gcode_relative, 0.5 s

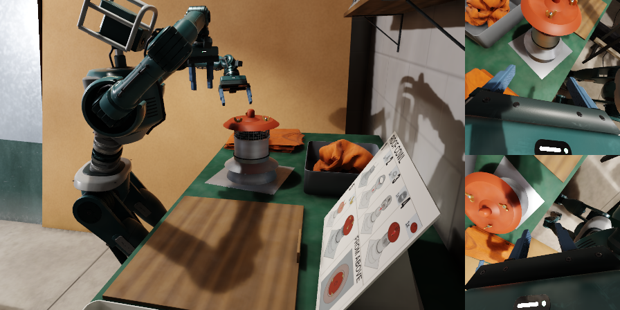R 312 -113 1164, 0 0 -100, -85 -53 1, 50. L 441 173 1056, 11 -71 -69, -99 -15 1, 104. Base. Camera 362 -1237 1311, 4 94 -33, 100 -5 -3

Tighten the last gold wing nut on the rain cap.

M2
